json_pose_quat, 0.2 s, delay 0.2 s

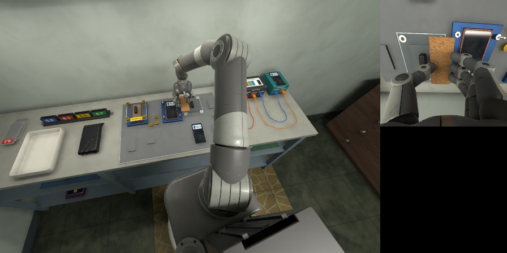R 690 -87 92, 1 1 -100, 21 98 1, 31, tips 0 -31 175, 30 23 178, 0 23 178, -30 24 177. Camera 5 131 894, 50 -20 -84, -36 -93 0
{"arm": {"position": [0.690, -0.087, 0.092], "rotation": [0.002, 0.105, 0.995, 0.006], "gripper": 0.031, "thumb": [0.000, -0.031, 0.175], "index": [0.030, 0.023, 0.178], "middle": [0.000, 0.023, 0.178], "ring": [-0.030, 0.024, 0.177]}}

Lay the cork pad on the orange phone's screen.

{"arm": {"position": [0.699, -0.008, 0.092], "rotation": [0.002, 0.109, 0.994, 0.006], "gripper": 0.016, "thumb": [0.000, -0.021, 0.172], "index": [0.030, 0.017, 0.176], "middle": [0.000, 0.018, 0.176], "ring": [-0.030, 0.019, 0.176]}}
